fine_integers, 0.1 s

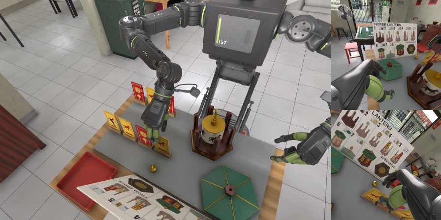R 589 -89 160, 6 -1 -100, 100 -1 6, 31, tips 15 23 124, 24 70 125, 7 70 125, -10 40 66, -21 39 60. L 469 277 163, 0 -65 -76, -100 0 1, 34, tips 15 -13 124, 15 -80 125, 6 -44 74, -10 -40 66, -21 -39 60. Base. Camera 876 152 732, -53 -37 -76, -50 86 -8
58865,-8909,16014,21931,21812,618,3150,1474,2344,12426,2368,6984,12532,653,7003,12501,-974,4032,6586,-2095,3883,5967,46902,27663,16346,18148,-18067,6616,3362,1508,-1318,12439,1507,-7992,12508,625,-4367,7426,-988,-4004,6590,-2129,-3936,5972,0,0,0

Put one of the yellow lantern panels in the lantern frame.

58814,-8932,15858,21942,21807,623,2959,1480,2597,12426,2367,6736,12531,652,6749,12499,-976,4035,6540,-2114,3928,5934,46909,27647,16334,18148,-18067,6612,3371,1522,-1287,12444,1554,-8043,12527,622,-4397,7487,-991,-4013,6581,-2103,-3946,5977,-3,-6,-2
